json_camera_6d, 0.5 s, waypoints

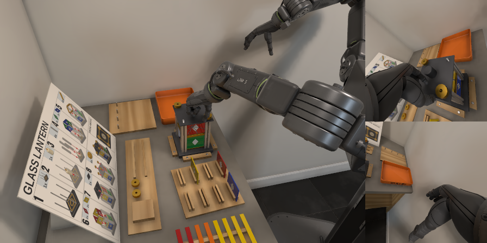R 287 -271 1022, 1 77 63, -85 -33 42, 81, tips 13 -10 103, 18 89 104, 3 90 105, -11 90 102, -24 88 86. L 51 -16 856, 1 77 64, 85 33 -41, 16, tips 12 -19 105, 13 -59 105, 6 -37 62, -8 -34 55, -18 -33 50. Base. Camera 695, -1 -77 -64
{"right": {"position": [0.287, -0.271, 1.022], "rotation": [-0.535, 0.538, -0.652, -0.845, -0.335, 0.417], "gripper": 0.081, "thumb": [0.013, -0.010, 0.103], "index": [0.018, 0.089, 0.104], "middle": [0.003, 0.090, 0.105], "ring": [-0.011, 0.090, 0.102], "little": [-0.024, 0.088, 0.086]}, "left": {"position": [0.051, -0.016, 0.856], "rotation": [0.523, -0.546, 0.654, 0.852, 0.328, -0.407], "gripper": 0.016, "thumb": [0.012, -0.019, 0.105], "index": [0.013, -0.059, 0.105], "middle": [0.006, -0.037, 0.062], "ring": [-0.008, -0.034, 0.055], "little": [-0.018, -0.033, 0.050]}, "base": [0.000, 0.000, 0.000]}

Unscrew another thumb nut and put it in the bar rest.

{"right": {"position": [0.286, -0.271, 1.022], "rotation": [-0.535, 0.538, -0.652, -0.845, -0.334, 0.417], "gripper": 0.081, "thumb": [0.013, -0.010, 0.103], "index": [0.018, 0.089, 0.104], "middle": [0.003, 0.090, 0.105], "ring": [-0.011, 0.090, 0.102], "little": [-0.024, 0.088, 0.086]}, "left": {"position": [0.074, -0.030, 0.871], "rotation": [0.523, -0.545, 0.655, 0.852, 0.329, -0.407], "gripper": 0.016, "thumb": [0.012, -0.019, 0.105], "index": [0.013, -0.059, 0.105], "middle": [0.005, -0.037, 0.062], "ring": [-0.008, -0.034, 0.055], "little": [-0.018, -0.032, 0.049]}, "base": [0.000, 0.000, 0.000]}
